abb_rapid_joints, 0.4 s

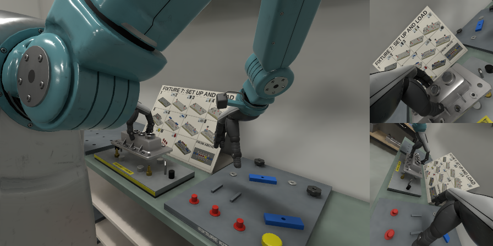R joints -5 143 -15 129 17 14 91, 401 -302 155, 0 0 -100, 73 68 0, 96, tips 15 -12 123, 21 106 124, 4 106 125. L joints 79 23 -74 121 42 -98 74, 454 29 123, 0 0 -100, -98 20 0, 50, tips 15 -15 124, 21 -80 125, 4 -81 125. Torso joints 293. Base. Camera -76 -456 355, 84 49 -25, 51 -86 4
T_ROB_R: MoveAbsJ [-4.9,142.7,-14.8,129.1,17.3,13.9,91.2], vmax, fine, tool0;
T_ROB_R: g_MoveTo 96.0;
T_ROB_R: Set_thumb [15.0,-11.9,123.1];
T_ROB_R: Set_index [21.2,105.6,124.2];
T_ROB_R: Set_middle [4.0,106.2,125.3];
T_ROB_L: MoveAbsJ [79.0,23.3,-73.7,121.2,41.9,-98.5,74.4], vmax, fine, tool0;
T_ROB_L: g_MoveTo 50.3;
T_ROB_L: Set_thumb [15.0,-14.9,124.4];
T_ROB_L: Set_index [20.7,-80.0,125.2];
T_ROB_L: Set_middle [4.1,-80.5,124.9];
Set_torso [292.7];
Set_base [0.0,0.0,0.0];

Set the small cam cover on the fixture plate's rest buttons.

T_ROB_R: MoveAbsJ [-4.6,142.8,-15.0,129.2,17.3,14.1,91.3], vmax, fine, tool0;
T_ROB_L: MoveAbsJ [77.9,22.6,-74.8,121.0,40.2,-98.0,75.1], vmax, fine, tool0;
T_ROB_L: g_MoveTo 35.5;
T_ROB_L: Set_thumb [16.8,-38.3,119.6];
T_ROB_L: Set_index [20.3,-63.5,122.5];
T_ROB_L: Set_middle [4.3,-71.4,123.0];
Set_torso [291.6];
Set_base [0.0,0.1,0.0];
